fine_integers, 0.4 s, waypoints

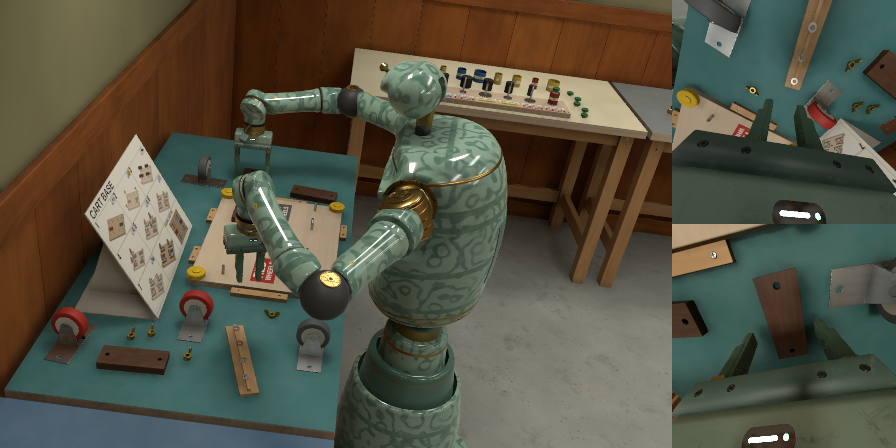R 599 -365 56, 0 -1 -100, 98 18 0, 80. L 390 337 158, 0 0 -100, 87 49 -1, 31. Base. Camera 41 1597 1073, 12 -86 -50, -97 -20 12
59852,-36541,5591,20078,24152,-101,8024,39025,33673,15841,-15851,-27104,83,3081,0,0,0

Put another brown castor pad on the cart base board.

60139,-36392,1643,20081,24148,-102,8024,39025,33673,15842,-15851,-27103,78,3081,1,18,-4
